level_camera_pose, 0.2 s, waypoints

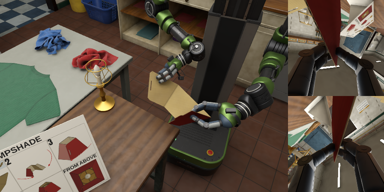R 63 643 697, -63 3 -77, 61 -59 -53, 0, tips 0 -8 144, 12 6 147, -12 3 146. L 172 596 455, -98 15 11, -7 24 -97, 0, tips 0 6 144, 12 -8 146, -12 -6 145. Camera 857, -1 74 68, 100 1 0
R516661424437503423561441447000t500500500i500500500m500500500 L543649364402515511493524403000t500500500i500500500m500500500

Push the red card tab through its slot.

R518658418447506415575456451000t500518490i500480490m500485492 L544647370403522511489503401000t500482490i500518491m500514492
